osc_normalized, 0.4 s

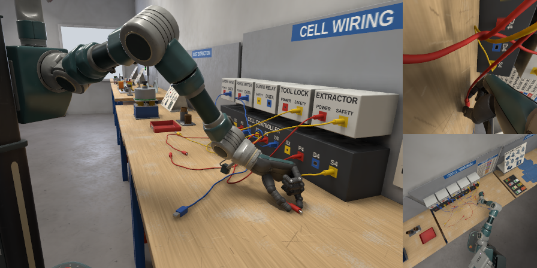R 128 -798 11, -50 -60 -62, 76 -64 1, 10, tips 14 29 124, 15 65 125, 7 44 74, -10 40 66, -21 39 60. Base. Camera -490 -848 339, 87 42 -25, 44 -90 1

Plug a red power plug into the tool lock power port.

[0.004, 0.000, -0.009, 0.000, 0.000, 0.000, 1.00, 0.008, 0.056, -0.014, 0.004, -0.056, -0.014, 0.000, 0.000, -0.020, 0.000, 0.001, -0.019, -0.002, 0.000, -0.018, 0.000, 0.000, 0.000]
